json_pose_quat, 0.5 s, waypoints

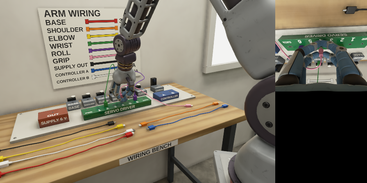R 745 -380 80, 22 -25 -94, 77 63 1, 0, tips 18 -5 145, 18 5 146, -18 12 145, -18 -13 145. Camera 481 345 376, 24 -91 -34, -97 -24 -4
{"arm": {"position": [0.745, -0.380, 0.080], "rotation": [0.155, 0.422, 0.891, -0.067], "gripper": 0.000, "thumb": [0.018, -0.005, 0.145], "index": [0.018, 0.005, 0.146], "middle": [-0.018, 0.012, 0.145], "ring": [-0.018, -0.013, 0.145]}}

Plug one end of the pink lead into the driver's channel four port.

{"arm": {"position": [0.746, -0.381, 0.077], "rotation": [0.156, 0.423, 0.890, -0.068], "thumb": [0.018, 0.023, 0.127], "index": [0.018, -0.036, 0.114], "middle": [-0.018, -0.027, 0.119], "ring": [-0.018, 0.026, 0.120]}}
